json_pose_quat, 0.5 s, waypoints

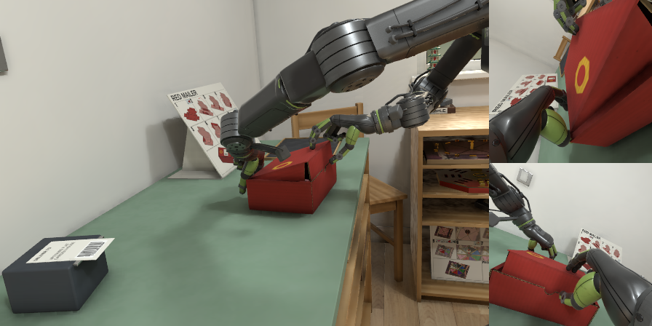R 446 -32 886, 61 19 -77, 80 -15 59, 45, tips 15 18 124, 24 76 125, 7 80 126, -10 41 65, -22 39 58. L 622 52 830, 35 -24 -91, 6 97 -23, 46, tips 15 -17 125, 24 -78 125, 6 -77 125, -10 -40 66, -21 -39 60. Base. Camera 244 954 1132, 38 -89 -25, -93 -37 -10
{"right": {"position": [0.446, -0.032, 0.886], "rotation": [0.143, 0.695, 0.635, 0.305], "gripper": 0.045, "thumb": [0.015, 0.018, 0.124], "index": [0.024, 0.076, 0.125], "middle": [0.007, 0.080, 0.126], "ring": [-0.010, 0.041, 0.065], "little": [-0.022, 0.039, 0.058]}, "left": {"position": [0.622, 0.052, 0.830], "rotation": [0.180, 0.007, 0.976, -0.119], "gripper": 0.046, "thumb": [0.015, -0.017, 0.125], "index": [0.024, -0.078, 0.125], "middle": [0.006, -0.077, 0.125], "ring": [-0.010, -0.040, 0.066], "little": [-0.021, -0.039, 0.060]}, "base": [0.000, 0.000, 0.000]}

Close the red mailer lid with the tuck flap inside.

{"right": {"position": [0.434, -0.032, 0.878], "rotation": [0.042, 0.729, 0.647, 0.222], "gripper": 0.069, "thumb": [0.015, 0.007, 0.124], "index": [0.024, 0.086, 0.125], "middle": [0.006, 0.093, 0.125], "ring": [-0.010, 0.041, 0.066], "little": [-0.022, 0.039, 0.059]}, "left": {"position": [0.622, 0.052, 0.831], "thumb": [0.015, -0.016, 0.125], "index": [0.024, -0.077, 0.126], "middle": [0.006, -0.078, 0.125], "little": [-0.020, -0.039, 0.060]}}
